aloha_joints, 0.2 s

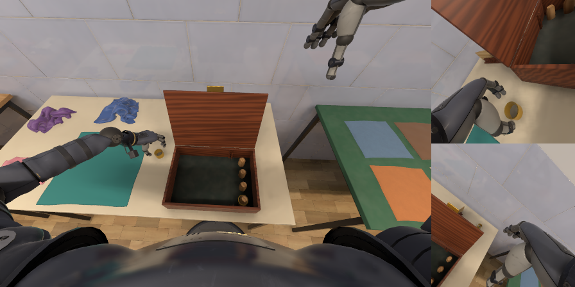R joints 117 58 -75 121 89 -98 62, 444 -219 537, 0 0 -100, 100 0 0, 96, tips 15 -12 123, 21 106 124, 4 106 125, -13 107 122, -28 104 102. L joints 39 62 -67 93 80 -33 -23, 501 290 62, 0 0 -100, -71 70 0, 60, tips 15 -10 125, 24 -85 126, 6 -85 125, -10 -40 66, -22 -39 59. Torso joints 807. Base. Head 0 57. Camera 120 0 705, 54 0 -84, 0 -100 0
[0.680, 1.081, -1.176, 1.626, 1.405, -0.573, -0.407, 0.63, 0.015, -0.010, 0.125, 0.024, -0.085, 0.126, 0.006, -0.085, 0.125, -0.010, -0.040, 0.066, -0.022, -0.039, 0.059, 2.039, 1.014, -1.303, 2.110, 1.551, -1.718, 1.083, 1.00, 0.015, -0.012, 0.123, 0.021, 0.106, 0.124, 0.004, 0.106, 0.125, -0.013, 0.107, 0.122, -0.028, 0.104, 0.102, 0.807, 0.000, 0.000, 0.000, -0.001, 0.999]

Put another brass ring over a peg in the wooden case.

[0.665, 1.061, -1.179, 1.595, 1.412, -0.555, -0.432, 0.56, 0.015, -0.012, 0.125, 0.024, -0.083, 0.126, 0.006, -0.082, 0.125, -0.010, -0.040, 0.065, -0.021, -0.039, 0.059, 2.039, 1.014, -1.303, 2.109, 1.550, -1.718, 1.083, 1.00, 0.015, -0.012, 0.123, 0.021, 0.106, 0.124, 0.004, 0.106, 0.125, -0.013, 0.107, 0.122, -0.028, 0.104, 0.102, 0.807, 0.000, 0.000, 0.000, 0.000, 0.999]
